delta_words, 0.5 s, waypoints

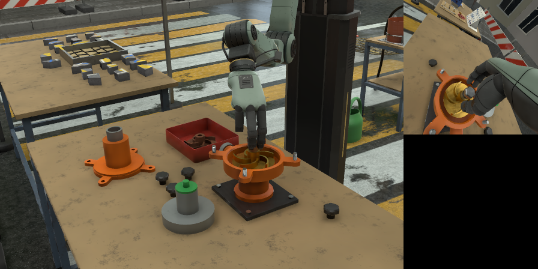R 107 486 1052, 0 100 0, 2 0 -100, 51, tips 19 21 149, 31 91 150, 8 91 150, -14 48 77. Base. Camera 1440, -2 41 91, 100 5 0

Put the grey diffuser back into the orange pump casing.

R left 9 up 36 near 5 cw 1 open 22t500489500i500511500m500511500r500500502 B500500500
